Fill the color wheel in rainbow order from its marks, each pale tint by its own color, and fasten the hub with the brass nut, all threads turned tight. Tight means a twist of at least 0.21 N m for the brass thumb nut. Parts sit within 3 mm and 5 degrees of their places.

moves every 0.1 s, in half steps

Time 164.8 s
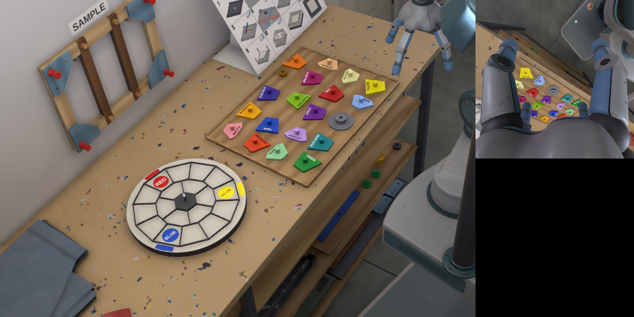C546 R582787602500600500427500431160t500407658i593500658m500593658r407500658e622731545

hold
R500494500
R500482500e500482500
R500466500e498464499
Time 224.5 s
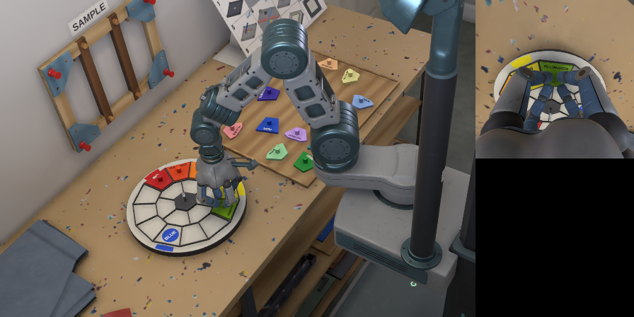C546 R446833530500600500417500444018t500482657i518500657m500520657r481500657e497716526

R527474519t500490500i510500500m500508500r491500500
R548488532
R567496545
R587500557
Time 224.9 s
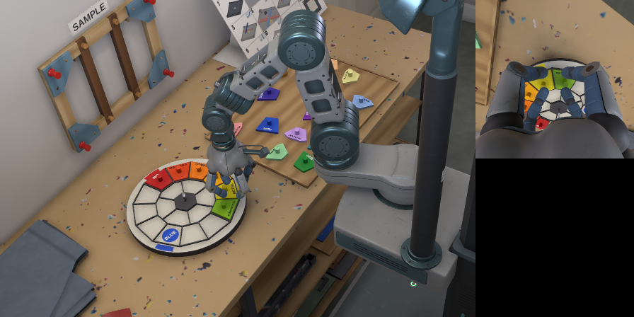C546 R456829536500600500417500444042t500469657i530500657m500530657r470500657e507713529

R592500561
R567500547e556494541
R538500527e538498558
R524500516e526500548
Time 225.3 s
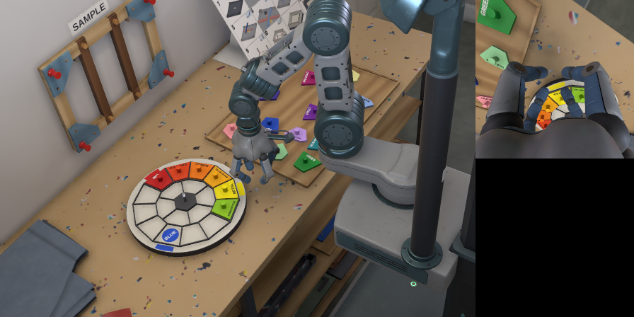C546 R470829546499600500417500444042t500469657i530500657m500530657r470500657e520712538

R523500514e522500528
R522500511e518500523
R519500512e519500525
R520500515e520502523
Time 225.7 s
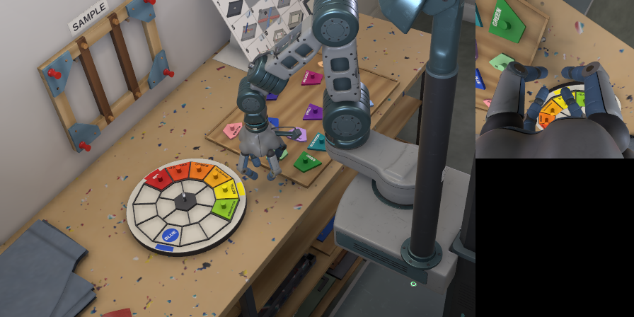C546 R475829549500600500417500444042t500469657i530500657m500530657r470500657e525712544

R520500515e520502521
R521500513e521500519
R526498517e526500523
R553500536e554500541
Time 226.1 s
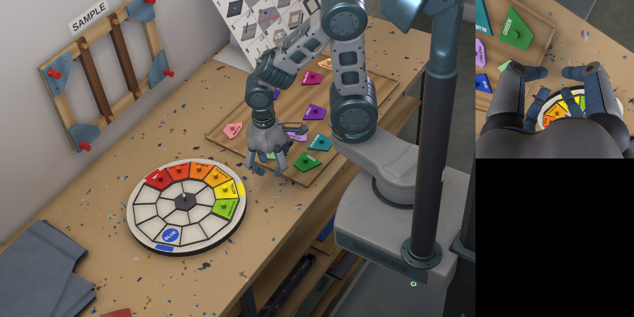C546 R479829552500600500417500444042t500469657i530500657m500530657r470500657e530712548

R582500558e580500551
R592504561e583500543
R580510551e564502531
R555522537e533504521
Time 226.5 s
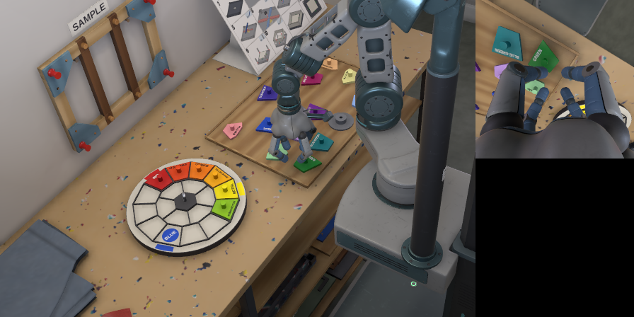C546 R496830563499600500417500444042t500469657i530500657m500530657r470500657e546712557

R538528527e508506515
R520528515
R507522504
R502514501
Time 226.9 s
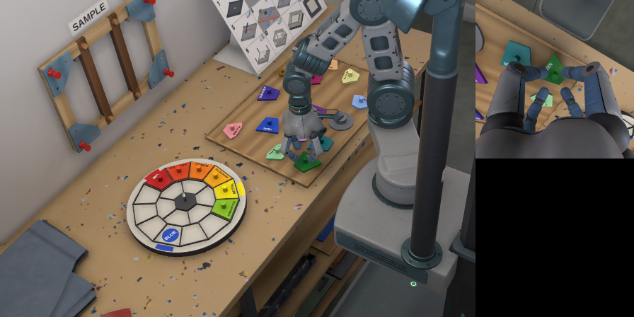C546 R502835567500600500417500444042t500469657i530500657m500530657r470500657e545713559

R500508500
hold
hold
hold
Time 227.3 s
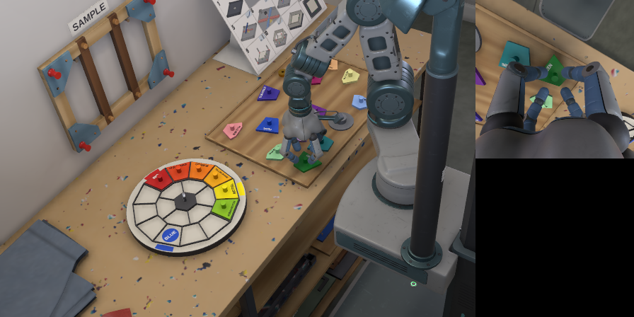C546 R502836567500600500417500444042t500469657i530500657m500530657r470500657e544713559

R502514501t500511500i489500500m500489500r511500500e494508506
R504528499e483514507
R504528499t500512500i489500500m500489500r511500500e484512505
R498516499t500503500i497500500m500497500r503500500
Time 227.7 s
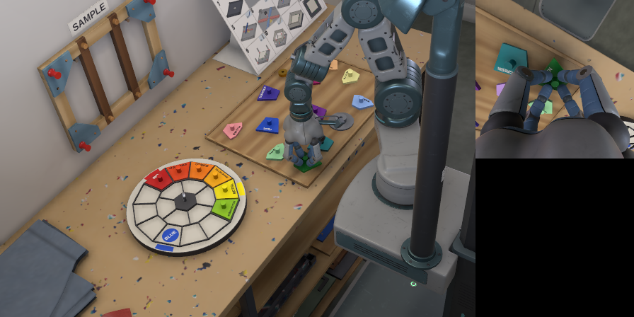C546 R502841567500600500417500444019t500482657i519500657m500519657r480500657e541715561

R500506500t500504499i494500498m500495498r506500498
Rt500504500i496500500m500496500r504500500
hold
Ri497500501m500497501r503500501
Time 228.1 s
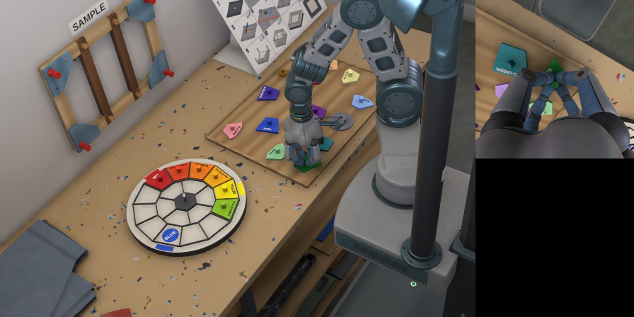C546 R502841567500600500417500444013t500485657i516500657m500516657r484500657e541715561

Rt500501499i499500499m500499499r501500499
Rt500504498i494500497m500494497r505500497
R500494500t500506496i490500494m500490494r510500494
R500484500t500506497
R500468500m500490495e539494496
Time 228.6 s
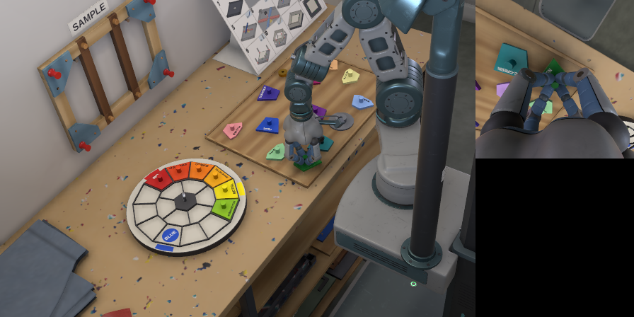C546 R502840567500600500417500444009t500486656i514500656m500515656r486500656e542715561

R497454497m500491495e548496494
R487448487500504500500e540494492
R469450478500510500500e520496490
R447464462500526500500
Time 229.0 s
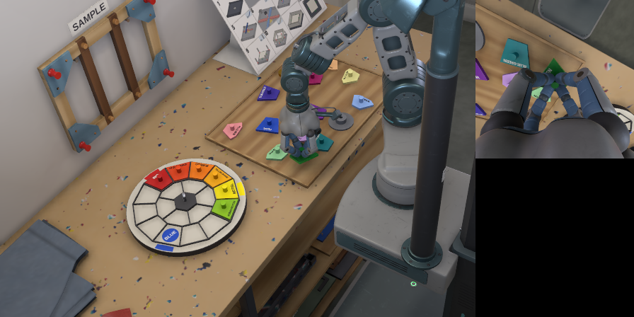C546 R499830564500600500416500446009t500486656i514500656m500515656r486500656e550714559

R431478446500542500500
R411490431498558499500
R395498420498570499500
R390500416500576500500
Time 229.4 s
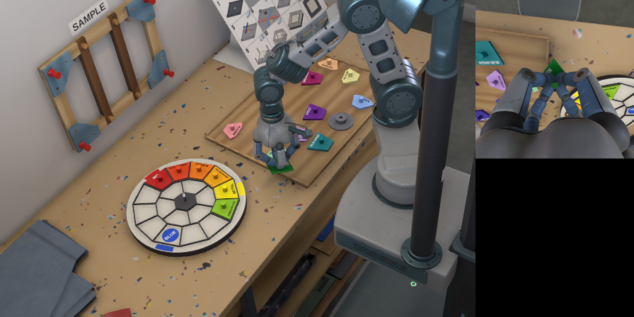C546 R481827551500600500401500483009t500486656i514500656m500515656r486500656e537716556

R390500416500578500500
R390500416500578500500
R390502416499578502500
R395502420501578503500
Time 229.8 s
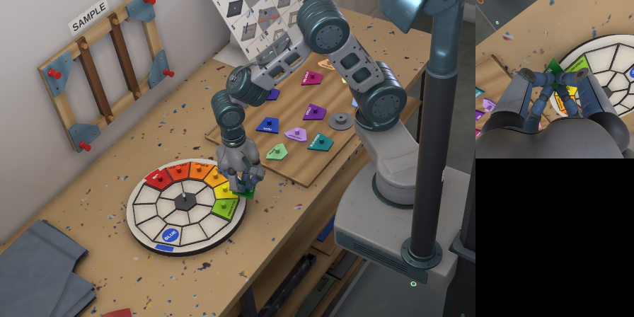C546 R458827533501600500408501539009t500486656i514500656m500514656r486500656e515721547

R404502425501574503500
R421512439499564502500e432536463
R439522453499552502500
R462528473499536502500
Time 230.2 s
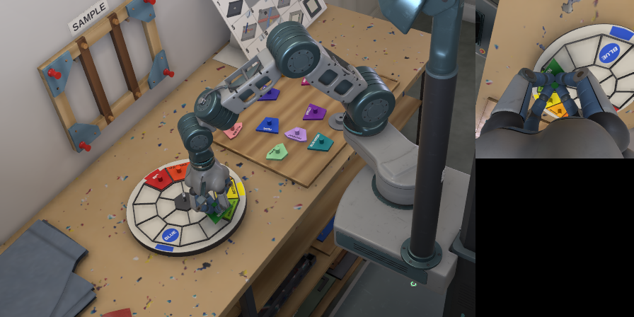C546 R441829519501600500436501577009t500486656i514500656m500514656r486500656e499728539

R479530487499520502500
R493528496
R500520500
R502512501
